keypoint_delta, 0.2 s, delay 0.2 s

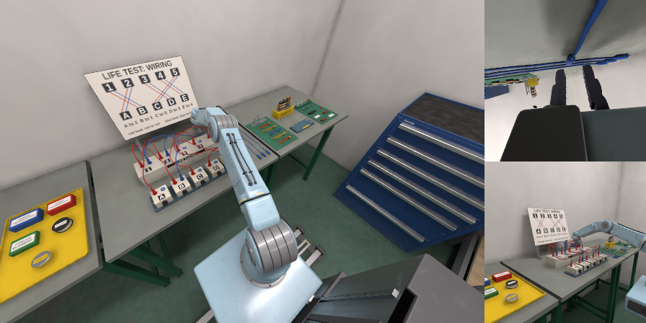R -156 613 870, 38 70 60, -84 -1 54, 25. Base. Camera 1497, 0 74 67, 100 0 0

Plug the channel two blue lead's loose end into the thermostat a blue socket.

R509520513498500500498500500 B500500500
